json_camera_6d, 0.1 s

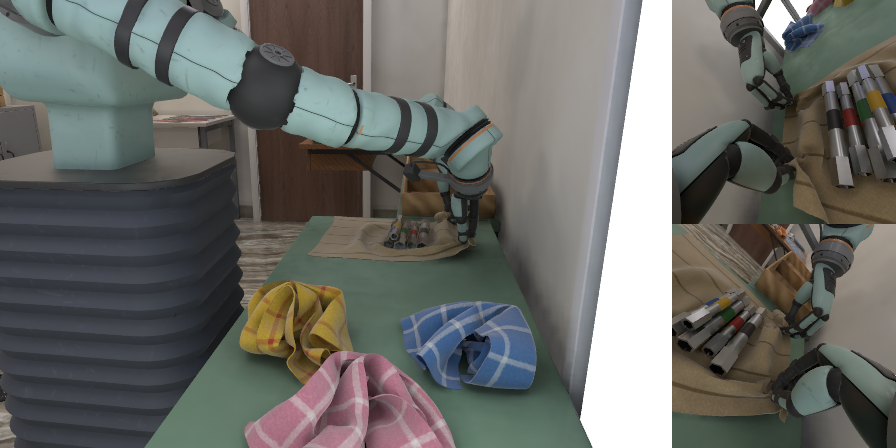R 209 23 834, 2 95 31, 41 -29 87, 0, tips 13 38 102, 17 47 105, 4 47 104. L 218 -15 953, 2 96 28, -40 -25 88, 0, tips 12 -38 102, 18 -47 105, 4 -47 104. Base. Camera 297, -1 -96 -29
{"right": {"position": [0.209, 0.023, 0.834], "rotation": [-0.913, -0.109, 0.393, 0.407, -0.286, 0.868], "gripper": 0.000, "thumb": [0.013, 0.038, 0.102], "index": [0.017, 0.047, 0.105], "middle": [0.004, 0.047, 0.104]}, "left": {"position": [0.218, -0.015, 0.953], "rotation": [-0.914, 0.133, -0.383, -0.405, -0.248, 0.880], "gripper": 0.000, "thumb": [0.012, -0.038, 0.102], "index": [0.018, -0.047, 0.105], "middle": [0.004, -0.047, 0.104]}, "base": [0.000, 0.000, 0.000]}

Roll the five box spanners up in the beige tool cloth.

{"right": {"position": [0.209, 0.021, 0.834], "rotation": [-0.913, -0.102, 0.394, 0.407, -0.288, 0.867], "gripper": 0.000, "thumb": [0.017, 0.063, 0.088], "index": [0.017, 0.027, 0.095], "middle": [0.004, 0.039, 0.100]}, "left": {"position": [0.219, -0.017, 0.954], "rotation": [-0.918, 0.134, -0.374, -0.396, -0.238, 0.887], "gripper": 0.000, "thumb": [0.017, -0.063, 0.088], "index": [0.016, -0.028, 0.095], "middle": [0.004, -0.038, 0.100]}, "base": [0.000, 0.000, 0.000]}
